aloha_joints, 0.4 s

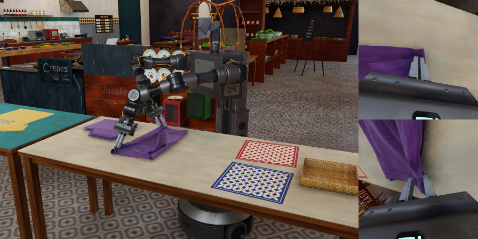R joints 93 24 -123 110 -35 13 -40, 395 -70 31, -30 43 -85, 49 -69 -53, 26. L joints 87 -6 -126 36 -54 -5 -7, 773 130 38, 51 19 -84, 49 -87 10, 3. Torso joints 713. Base. Camera 1314 1729 689, -48 -83 -29, -87 50 0
[1.512, -0.110, -2.192, 0.630, -0.935, -0.094, -0.130, 0.03, 1.624, 0.417, -2.145, 1.925, -0.611, 0.235, -0.704, 0.23, 0.713, 0.000, 0.000, 0.000]

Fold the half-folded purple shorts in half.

[1.512, -0.075, -2.192, 0.683, -0.846, -0.145, -0.141, 0.00, 1.687, 0.438, -2.147, 1.937, -0.653, 0.268, -0.707, 0.28, 0.713, 0.000, 0.000, 0.000]
